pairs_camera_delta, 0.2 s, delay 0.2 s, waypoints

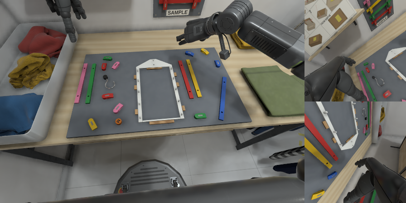R 183 -278 604, 23 -29 93, -96 7 26, 96, tips 15 -12 123, 24 105 124, 6 106 125, -10 40 66, -21 39 60. L -218 -220 391, -1 52 85, 9 85 -52, 96, tips 15 12 123, 24 -105 124, 6 -106 125, -10 -40 66, -21 -39 60. Base. Head -5 54. Camera 523, 1 -52 -85

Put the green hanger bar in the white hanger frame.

R: position x=-22 y=+48 z=+3 rotation rx=-21.3 ry=-5.5 rz=+3.5 thumb thumb_x=+0 thumb_y=+0 thumb_z=+0 middle middle_x=-1 middle_y=+0 middle_z=+0 ring ring_x=+0 ring_y=+0 ring_z=+0 little little_x=+0 little_y=+0 little_z=+0 | L: position x=+0 y=+0 z=-1 rotation rx=+0.1 ry=+0.0 rz=+0.0 thumb thumb_x=+0 thumb_y=+0 thumb_z=+0 index index_x=+0 index_y=+0 index_z=+0 middle middle_x=+0 middle_y=+0 middle_z=+0 ring ring_x=+0 ring_y=+0 ring_z=+0 little little_x=+0 little_y=+0 little_z=+0 | base forward=-1 left=+0 turn_left=+0.0 | head pan=+0.0 tilt=-0.1
